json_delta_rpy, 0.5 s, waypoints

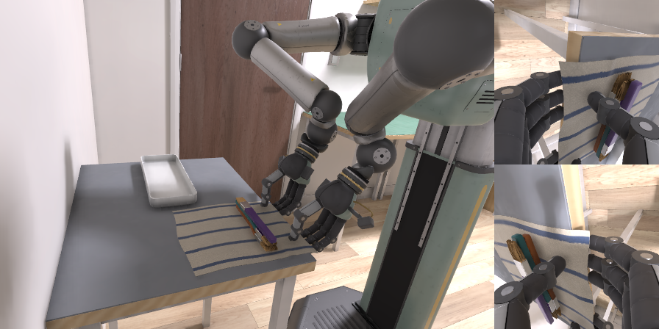R 403 -71 8, 56 10 -82, -83 6 -56, 20, tips 0 -21 144, 23 19 146, 0 17 147, -23 19 146. L 404 77 9, 56 -8 -82, 83 6 56, 23, tips 0 21 144, 23 -19 146, 0 -19 146, -23 -19 146. Base. Camera 751 528 380, -38 -85 -36, -92 37 9

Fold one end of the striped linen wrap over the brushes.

{"right": {"position": {"x": -5.5, "y": -1.1, "z": 3.9}, "rotation": {"roll": -0.1, "pitch": 0.0, "yaw": 0.0}, "grip": 0.03, "thumb": {"thumb_x": 0.0, "thumb_y": 8.0, "thumb_z": 0.6}, "index": {"index_x": 0.0, "index_y": -9.4, "index_z": 0.7}, "middle": {"middle_x": 0.0, "middle_y": -8.9, "middle_z": 0.1}, "ring": {"ring_x": 0.0, "ring_y": -9.4, "ring_z": 0.7}}, "left": {"position": {"x": -5.3, "y": -0.2, "z": 3.9}, "rotation": {"roll": 0.0, "pitch": 0.0, "yaw": 0.1}, "grip": 0.06, "thumb": {"thumb_x": 0.0, "thumb_y": -5.6, "thumb_z": 0.0}, "index": {"index_x": 0.0, "index_y": 9.4, "index_z": 0.0}, "middle": {"middle_x": 0.0, "middle_y": 9.4, "middle_z": 0.1}, "ring": {"ring_x": 0.0, "ring_y": 9.4, "ring_z": 0.1}}, "base": {"forward": 0.1, "left": -0.1, "turn_left": 0.0}}
